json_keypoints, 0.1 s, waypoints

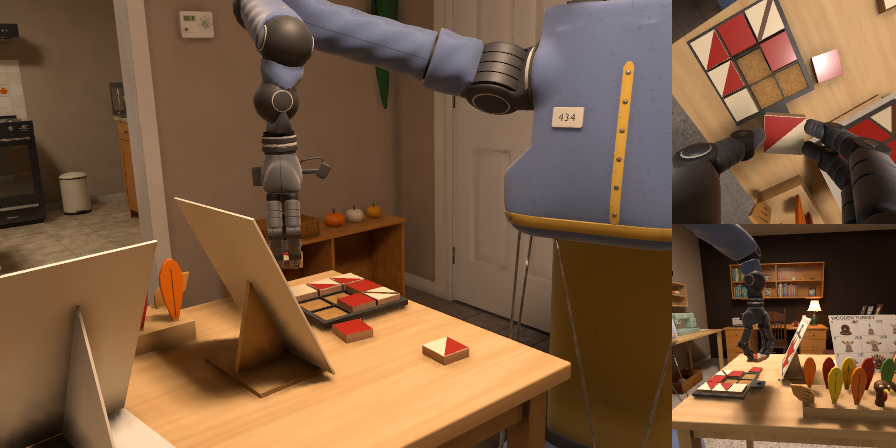R 661 -375 132, 0 0 -100, 75 66 0, 46, tips 0 -34 176, 15 34 178, -15 34 178. Camera 1443 356 435, -76 -60 -23, -61 79 -4
{"arm": {"points": [661.0, -375.5, 251.8, 636.5, -396.7, 131.7, 685.7, -353.0, 131.9], "thumb": [0.0, -34.4, 175.8], "index": [15.2, 34.0, 177.6], "middle": [-15.2, 33.8, 177.6]}}

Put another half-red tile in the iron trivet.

{"arm": {"points": [646.7, -357.7, 227.7, 629.5, -375.0, 107.5, 663.3, -337.1, 108.0], "thumb": [0.0, -10.4, 167.9], "index": [15.2, 14.1, 171.8], "middle": [-15.2, 13.9, 171.8]}}
